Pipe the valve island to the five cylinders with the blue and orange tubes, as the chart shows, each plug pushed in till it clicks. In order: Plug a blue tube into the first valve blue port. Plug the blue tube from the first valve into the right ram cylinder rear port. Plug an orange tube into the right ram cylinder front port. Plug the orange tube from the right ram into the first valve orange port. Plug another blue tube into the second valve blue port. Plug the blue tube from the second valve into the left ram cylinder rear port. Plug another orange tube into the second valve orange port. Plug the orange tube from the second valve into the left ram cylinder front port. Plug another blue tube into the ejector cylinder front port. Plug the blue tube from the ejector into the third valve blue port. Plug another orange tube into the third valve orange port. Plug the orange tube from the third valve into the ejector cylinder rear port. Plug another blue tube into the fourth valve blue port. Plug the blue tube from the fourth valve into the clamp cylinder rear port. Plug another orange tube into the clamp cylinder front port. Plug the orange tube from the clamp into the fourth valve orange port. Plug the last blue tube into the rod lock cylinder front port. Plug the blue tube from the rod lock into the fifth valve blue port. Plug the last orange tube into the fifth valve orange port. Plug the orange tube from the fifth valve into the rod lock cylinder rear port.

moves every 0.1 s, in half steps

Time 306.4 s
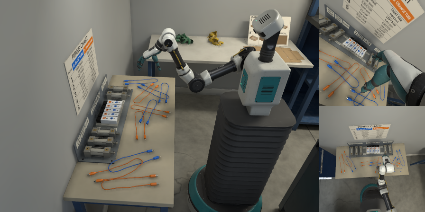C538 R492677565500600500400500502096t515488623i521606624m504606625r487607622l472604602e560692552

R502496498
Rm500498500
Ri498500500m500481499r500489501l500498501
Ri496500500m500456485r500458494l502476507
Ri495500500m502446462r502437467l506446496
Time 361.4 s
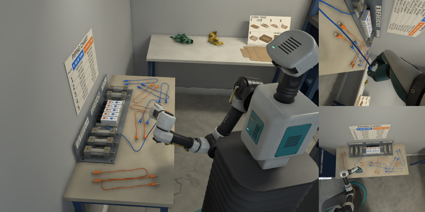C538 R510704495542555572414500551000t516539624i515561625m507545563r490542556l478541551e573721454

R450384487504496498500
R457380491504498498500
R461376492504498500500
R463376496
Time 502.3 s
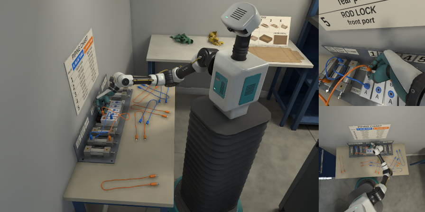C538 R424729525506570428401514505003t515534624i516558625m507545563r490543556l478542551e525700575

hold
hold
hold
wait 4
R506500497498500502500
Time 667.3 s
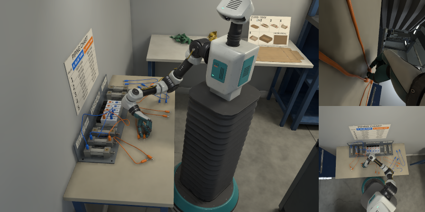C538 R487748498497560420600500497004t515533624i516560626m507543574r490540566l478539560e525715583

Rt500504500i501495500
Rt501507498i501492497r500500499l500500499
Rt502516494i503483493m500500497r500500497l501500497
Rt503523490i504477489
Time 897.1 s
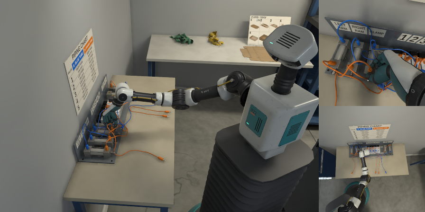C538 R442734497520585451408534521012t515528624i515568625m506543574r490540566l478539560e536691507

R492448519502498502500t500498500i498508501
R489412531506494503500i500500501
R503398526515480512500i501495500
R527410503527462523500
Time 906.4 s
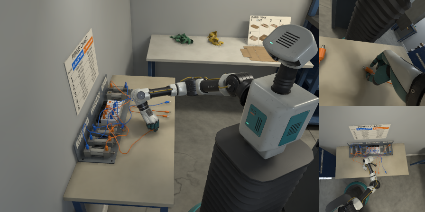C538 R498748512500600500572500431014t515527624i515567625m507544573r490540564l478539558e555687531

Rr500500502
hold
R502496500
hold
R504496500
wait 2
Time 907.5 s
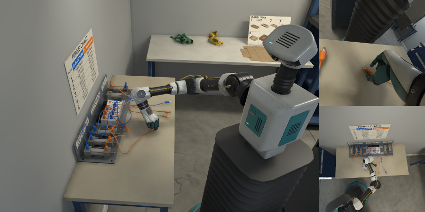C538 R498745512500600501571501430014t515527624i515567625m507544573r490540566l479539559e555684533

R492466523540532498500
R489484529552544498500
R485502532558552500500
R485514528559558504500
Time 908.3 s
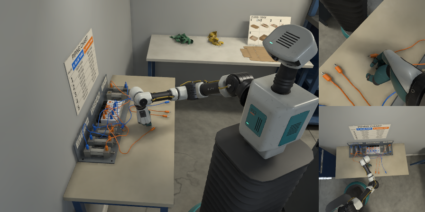C538 R493744525520577560512559420014t515527624i515567625m507544573r490540566l479539559e555692527

R488504501551562525500
R490502497547562527500
R493500493545562529500
R495500489546560531500
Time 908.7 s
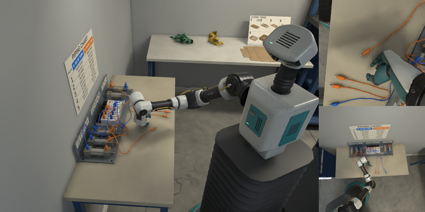C538 R491744526537561570470580447014t515527624i515567625m507544573r490540566l479539559e555701518

R496498484544560535500
R498496478542560538500
R499494474543558540500
R501492470543556544500
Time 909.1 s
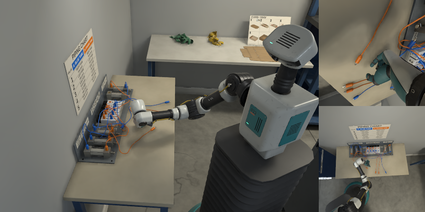C538 R491743522553551568436577491014t515527624i515567625m507544573r490540566l479539559e556709506

R500488466541554546500
R502484460542550550500
R501478456540548552500
R501472452540544556500
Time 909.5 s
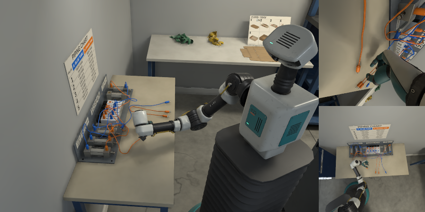C538 R491741514558553562420547536014t515527624i515567625m507544573r490540566l479539559e558715492

R501470454538540556500
R506480461534534553500
R513492472525526544500
R517508490517516528500
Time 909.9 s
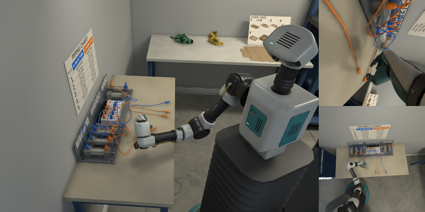C538 R491737507553559561422507562014t515527624i515567625m507544573r490540566l479539559e560719482

R516516502509508513500
R513512507
hold
hold
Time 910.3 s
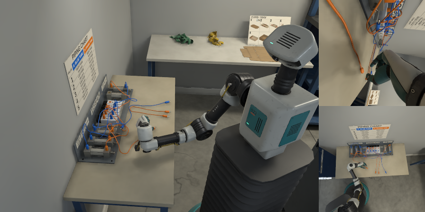C538 R494740507552560561424500565014t515527624i515567625m507544573r490540566l479539559e563720482

hold
R509506505
R516516514498502500500
R520526518
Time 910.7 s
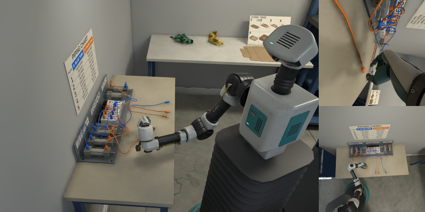C538 R495742509552560560424500565014t515527624i515567625m507544573r490540566l479539559e564720483

R520526516
R515526508
R509520505
R502516500
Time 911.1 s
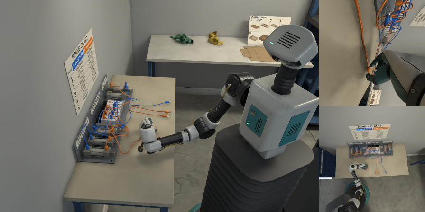C538 R498748511552560560424500565014t515527624i515567625m507544573r490540566l479539559e567721485

R502512498
R502506498
hold
Rt501500501
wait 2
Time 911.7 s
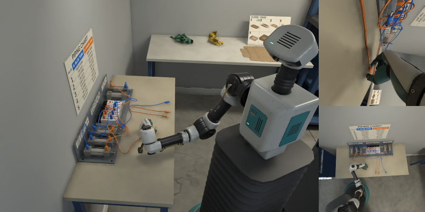C538 R497749511552560560424500566014t514527625i515567625m507544573r490540566l479539559e568721485

R502498500
R502496500t502506500i501495500
Rt501506500
Rt501506500i501494500
R502496498t500506500i500494500
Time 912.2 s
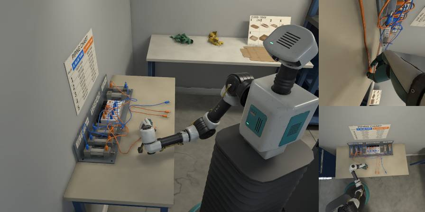C538 R497749511552560560424500565006t515533625i515562626m507544574r490540566l479539559e568721485

Rt500505500i500494500
Rt500506500
Rt501509497i502490497r500500499
Rt502518493i503482493m500500497r500500497l500500498
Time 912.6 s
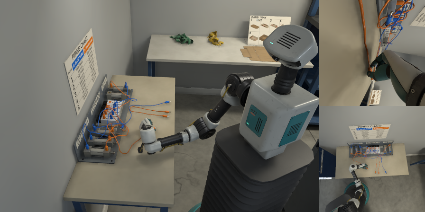C538 R497749511552560560424500565002t515536625i516560626m507544573r490540565l479539559e568721485

Rt503524489i505475488
Ri504476489m500500497r500500497l501500497
Rt502517494i503484494m500500497r500500497
Rt502513495i501488495m500500497r500500497l501501497
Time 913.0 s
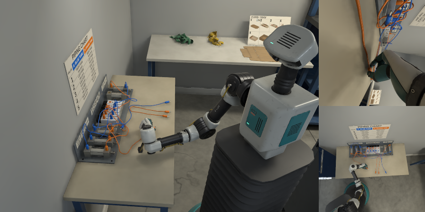C538 R498748511552560560424500565001t514536624i517559626m507544569r490540561l479539556e567721485

Rt503516494i500485494m500500497r500500497
Rt503514495i501487495m500500497r500500497l500500498
Rt503511497i502490497m500500497r500501497l500500498
Rt502508498i501492498r500501498
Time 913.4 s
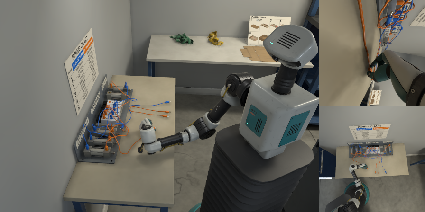C538 R497749511552560560424500565002t515535624i516559625m507544565r490540558l479540553e568721485

Rt500503499i500497499m500500501r500500501l500500501
Rt499499500i500501500m500500502
Rt500497500i500503500
Rt500497500i500503500
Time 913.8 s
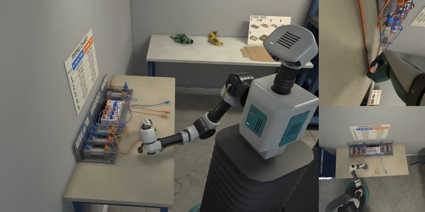C538 R497749511552560560424500565005t514533624i516561626m507544567r490540559l479539554e568721485

hold
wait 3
R502498500
R502500500t500506500i500494500m499499507r500500507l500500506
hold
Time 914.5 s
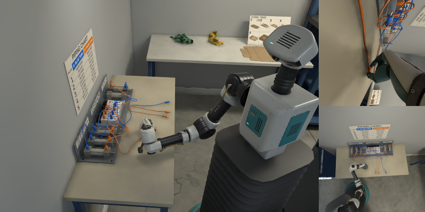C538 R497749511552560560424500565004t514534625i515561626m506543571r491540563l479539557e568721485

Rt501506500i501493500
Rt501504499i501493498
Rt502513495i503484494m500500498r500501498l500500498
Rt503522491i505477490m500500497r500500497l501500497
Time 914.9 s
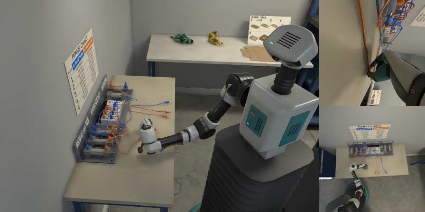C538 R497748511552560561424500565001t515535624i517559626m506543573r490540565l478539559e567721485

Rt503525490i505475489m500500497
Rm500500497r500500497l501501497
Rm500500497
Ri503476489m500500497r500500497l500500498
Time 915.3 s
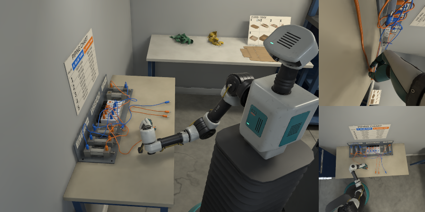C538 R498749511552560560424500566000t510536624i516558625m506544569r491540561l479540555e568721485

Rt508522492i504478490m500500497r499500497l500500498
Rt508524491i505475489m500500497l500500498
R502498498500500500500t507524491m500500497r500501497l500501498
Rt506524490m500500497l500501498
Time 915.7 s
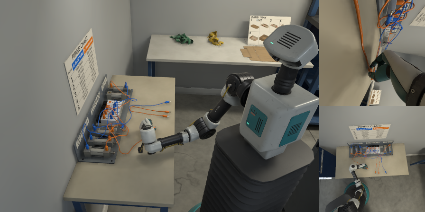C538 R498749511552560560424500566000t509536624i516557626m506544565r490541558l479541553e568721485

Rm500501498r500501498
hold
Rt504515495i503485494
Rt501502499i500497499m500499501r500500501
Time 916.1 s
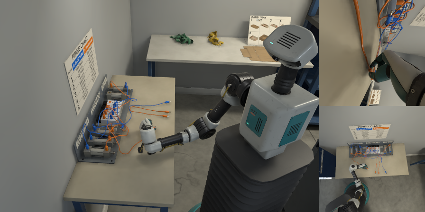C538 R498748511552560561425500566000t508536624i516558626m506545564r490541557l478541552e568721485

Rt501498500i500502500
Rt501497500i499504500
Rt502494500i499506500m500500501r500500501l500500501
Rt504495500i499506499m500498503r500500502
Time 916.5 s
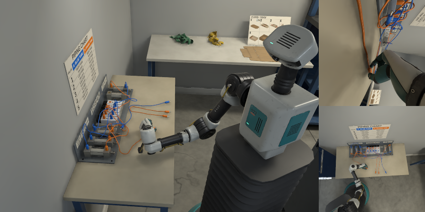C538 R498749511552560560424500566008t510530624i515563626m506544565r490541558l478541552e568721485

Rt504497501i499503500m500500507r500499506l500498505
Rt504500501i500501500l500499504
Ri500499500m500501504r500500504l500500502
Rm500500502r500500502l500500502
Rt501507500i501495500m500500503r500500502l501499503
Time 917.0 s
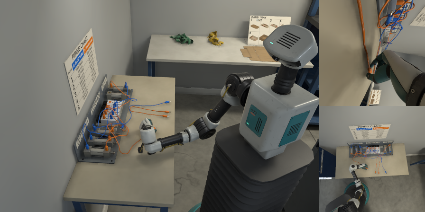C538 R498749511552560560424500566010t514529625i515565625m506543572r490540564l478540556e568721485

Rl501499503
Rt500506499i500495500
Rt500506500i500494500
Rt501506498i501494498
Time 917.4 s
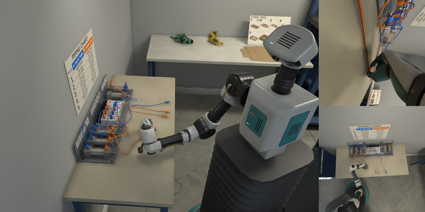C538 R498749511552560560424500566002t515535625i515561626m506543574r490540566l479539559e568721485

Rt501514495i502487495m500500497r500501498l500500498
Rt503521491i504480491r500500497
Rt503522491i504479491m500500497l501500497
Rt503522491i504478491m500500497r500500497
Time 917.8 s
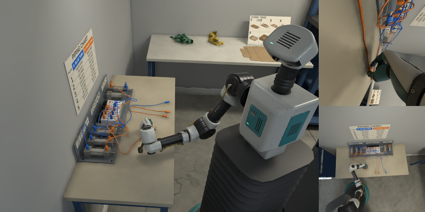C538 R498748511552560561425500566000t515537624i517560625m506543571r490540563l479539557e568721485

Rt503523491i503477490m500500497r500500497l501501498
Rm500500497l500500498
R502508496m500500497r499500497l500500498
Rt506519493i503482493m500500497l500500498
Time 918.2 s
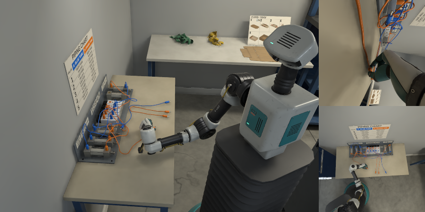C538 R498749511552560561425500566000t512537624i516559625m506543567r490540560l479539554e568721485

Rt504512496i502489496m500500497r500501497l500501498
Rt503511497m500500497l500501498
R500494500498498500500m500501498
R498484500498496500500t501511496m500501498r500501499l500501499
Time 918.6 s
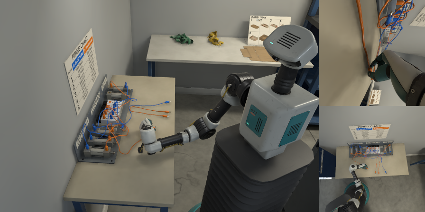C538 R498748511552560560424500565001t513536624i516559625m507544564r490541557l479541552e568721485

R494470501500492500500
R488448501498482502500
R481434506496474502500t501513496i502488496r499501499
R473428509494466505500
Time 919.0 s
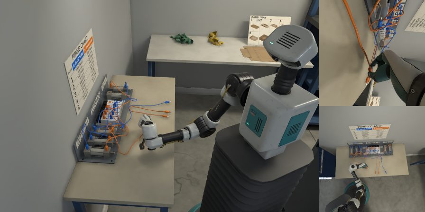C538 R495740512545562565417500556001t512536624i516559625m507545563r490542556l478541551e568721489

R467436512492462505500t501514496i502487496r499501499
R461442512489460507500
R453446511483464508500i502486495
R447452510477468509500t502512496i502488495
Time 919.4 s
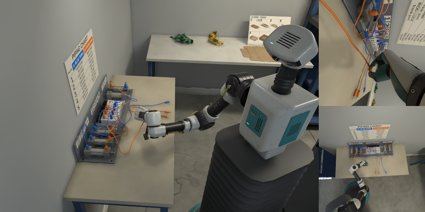C538 R486729515525568569406500534000t510537624i516559625m507545563r489543556l478541551e568717500

R441456511471470509500t502511496
R439462511469472507500t503514495i502486495
R437464511466474506500t504517494i502483494
R437466511466476504500t504519493i502481493
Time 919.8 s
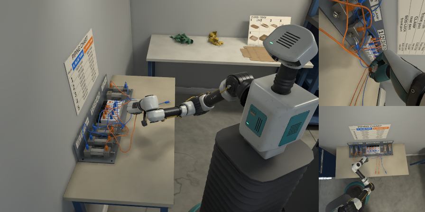C538 R473722517509582556401500514000t508537623i517559625m507545563r489543556l478541551e562705517

R437464511464476504500t506521492i503479491
R437464511464476504500t507523491i504477490
R437466509464476502500i501479490
R435466511464478500500i499481491
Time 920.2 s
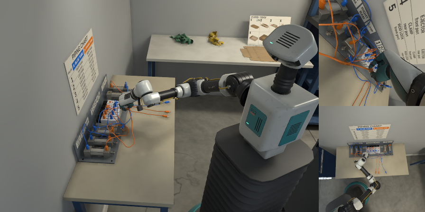C538 R460717519500593536400501497000t503540622i518557625m507545563r489543556l478541551e557686533

R437466511464478498500t513520493i502480490
R441466515464480498500
R447466514461480496500
R459468515461484494500
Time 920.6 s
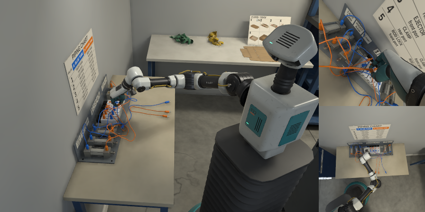C538 R448711520499599512401501483000t503539622i516557624m507545563r489543556l478541551e550678534

R473470513461486494500t515521492i504479490
R485472514461490492500
R493472513459492492500
R499472512459494490500
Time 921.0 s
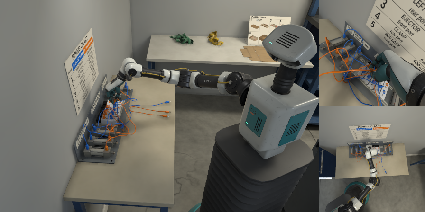C538 R444706522504599484403500475000t504539622i517557625m507545563r489543556l478541551e544674531

R503474512463496490500t515521492i502480491
R505478509467496492500
R507482505473496493500
R506486503481498496500t511518493
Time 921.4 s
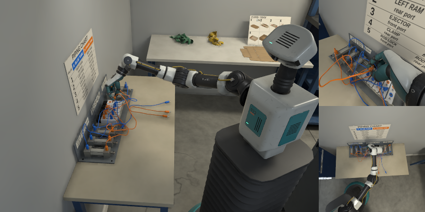C538 R444702524511592462404500472000t506544621i526555624m507545563r489543556l478541551e538670527

R506490499490498497500
hold
hold
hold
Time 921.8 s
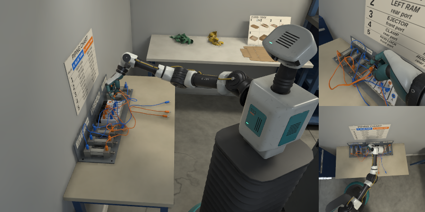C538 R444701524513590458404500471000t504550618i526553624m507545563r489543556l478541551e536668525

hold
hold
R508496497
hold
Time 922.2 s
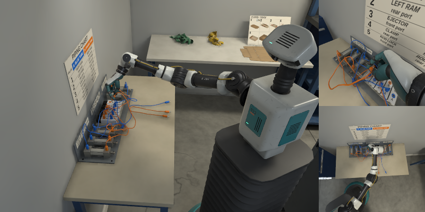C538 R444701524513590458404500471000t504551618i526553624m507545562r489543556l478541551e536669526

hold
hold
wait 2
R506496495
R505496491 B501499498
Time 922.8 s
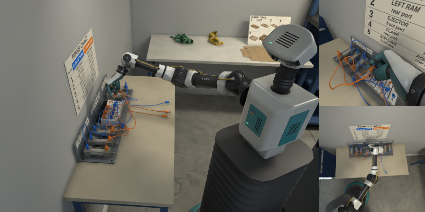C538 R445701524512590458404500471000t504551618i526553624m507545562r489543556l478541551e537669526

R504496485 B501497496
R504496479500498500500 B502496495
R503496473 B503496493
R505496469500496500500 B503495492
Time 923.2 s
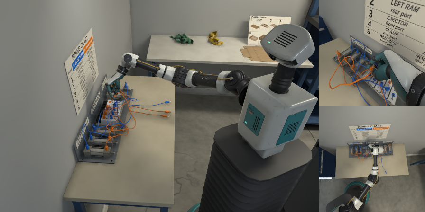C538 R445701524512590458404500472000t504551618i526553624m507545562r489543556l478541551e537670528

R504496461500496500500 B503493490
R505496457500494500500 B504492489
R505496455500494500500 B505491487
R504496449500494500500 B505491486
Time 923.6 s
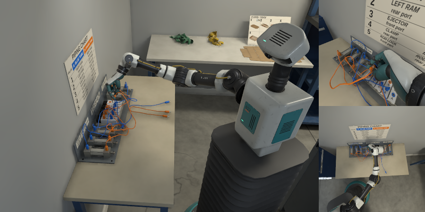C538 R445701524513590458404500472000t504551618i526553624m507545562r489543556l478541551e538672533

R502498443498494500500 B505490485
R503496439498494500500 B506489484
R505496437500492500500 B506488482
R505496435500492500500 B507487481
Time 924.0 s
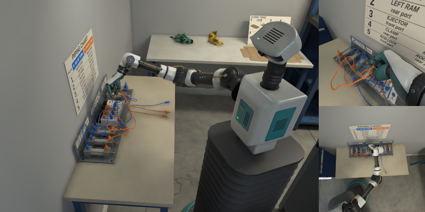C538 R445701524513590458404500472000t504551618i526553624m507545562r489543556l478541551e539675538

R504496429500492500500 B507487480
R502496427500492500500 B507486480
R504498423500490500500 B507486479
R504496423500490500500 B508485478
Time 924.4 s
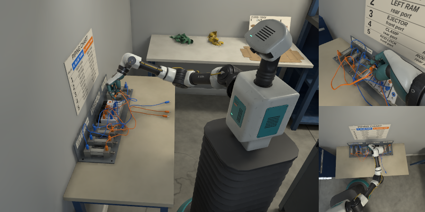C538 R445701525512590458404500472000t504551618i526553624m507545562r489543556l478541551e539680542

R503496421500490500500 B508485478
R503494417498492500500 B508485478
R503496419500492500500 B508485478
R505496419500490500500 B508484477
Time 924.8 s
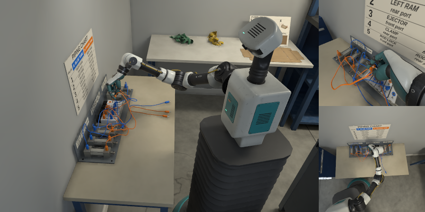C538 R445701524512590458404500473000t504551618i526553624m507545562r489543556l478541551e538686545

R505496419500490500500 B508484477
R503496421500490500500 B508485478
R503496419500490500500 B508485478
R503496417500490500500 B508485478
